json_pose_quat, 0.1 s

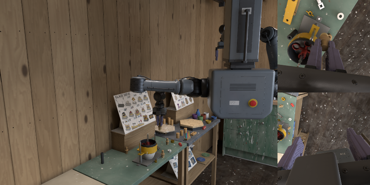R 392 5 693, 0 0 -100, 0 -100 0, 94. L 249 468 233, 1 0 -100, -20 -98 0, 14. Base. Camera -1389 366 774, 97 15 -18, 15 -99 -2
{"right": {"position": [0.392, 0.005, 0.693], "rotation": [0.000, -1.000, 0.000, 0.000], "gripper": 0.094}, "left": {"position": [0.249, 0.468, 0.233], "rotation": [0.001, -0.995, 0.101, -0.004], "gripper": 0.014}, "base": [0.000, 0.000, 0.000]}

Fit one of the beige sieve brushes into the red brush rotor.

{"left": {"position": [0.216, 0.501, 0.239], "rotation": [-0.001, -0.984, 0.179, -0.001], "gripper": 0.000}}
